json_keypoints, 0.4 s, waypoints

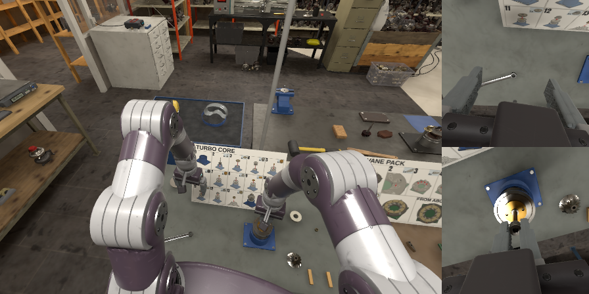R 382 -47 1058, 1 0 -100, 1 -100 0, 16. L 411 259 1094, 1 0 -100, 1 -100 0, 94. Base. Camera 21 24 1787, 67 19 -72, 28 -96 0
{"right": {"points": [381.4, -46.7, 1178.3, 382.1, -28.4, 1058.3, 382.4, -64.8, 1058.3]}, "left": {"points": [410.6, 259.7, 1214.1, 411.8, 202.5, 1094.2, 411.2, 316.5, 1093.9]}, "base": [0.0, 0.0, 0.000]}

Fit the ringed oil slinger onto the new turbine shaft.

{"right": {"points": [380.9, -47.0, 1144.2, 381.8, -36.6, 1024.2, 381.9, -57.1, 1024.2]}, "left": {"points": [410.3, 259.5, 1214.1, 411.6, 202.4, 1094.2, 411.0, 316.4, 1094.1]}, "base": [-0.1, 0.0, 0.000]}
